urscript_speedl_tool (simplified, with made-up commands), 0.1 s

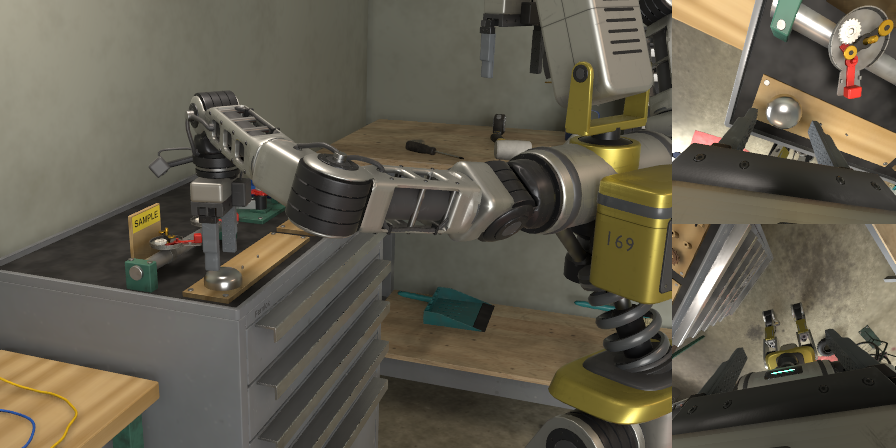R 308 154 1412, 0 100 0, 82 0 57, 110. L -168 396 1125, 0 100 0, 17 0 99, 72. Base. Camera 453, 0 30 95, 100 -1 0

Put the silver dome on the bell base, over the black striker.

right: speedl(in_tool([0.000, 0.000, 0.000, 0.00, 0.00, 0.00]), a=5)
right: rq_move(0)
left: speedl(in_tool([0.003, -0.004, 0.007, 0.00, 0.00, 0.00]), a=5)
left: rq_move(89)
set_base([0.000, 0.000, 0.00])
